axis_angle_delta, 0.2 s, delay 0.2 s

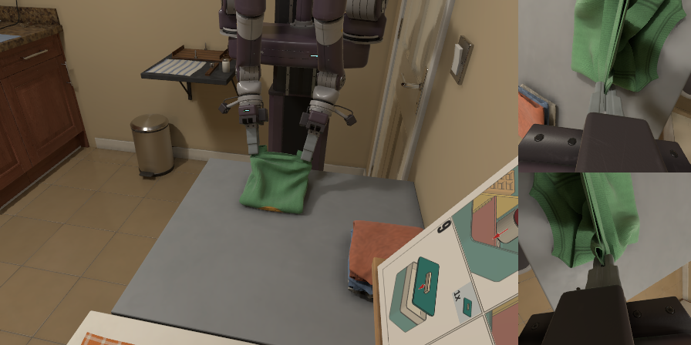R 364 -74 900, 49 19 -85, 87 -6 49, 3. L 366 77 900, 49 -18 -85, -87 -3 -49, 4. Base. Camera 1273 135 1424, -82 -18 -54, -21 98 1

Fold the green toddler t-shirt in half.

right position: -1.3 0.0 -2.6; rotation: 0.44 -0.90 0.01 5.2; gripper: 0.0
left position: -1.3 0.0 -2.5; rotation: -0.43 -0.90 0.01 5.2; gripper: 0.1
